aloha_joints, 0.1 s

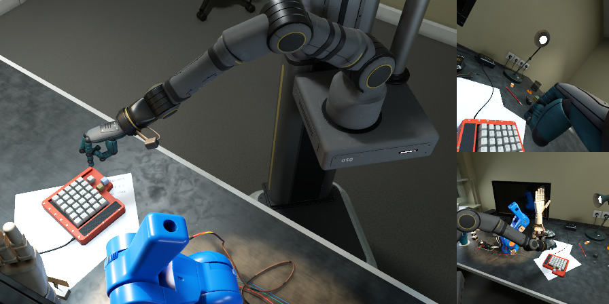R joints 77 48 -16 86 147 20 -128, 119 -637 911, 21 -42 -89, -4 -91 42, 0, tips 18 37 68, 14 40 105, 5 37 63. Torso joints 540. Camera 839 -455 1753, -63 11 -77, 17 98 0
[1.341, 0.832, -0.274, 1.508, 2.568, 0.354, -2.233, 0.00, 0.018, 0.037, 0.068, 0.014, 0.040, 0.105, 0.005, 0.037, 0.063, 0.540]

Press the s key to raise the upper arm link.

[1.314, 1.102, -0.384, 1.234, 2.668, 0.329, -2.311, 0.00, 0.019, 0.038, 0.068, 0.014, 0.041, 0.104, 0.005, 0.037, 0.063, 0.542]
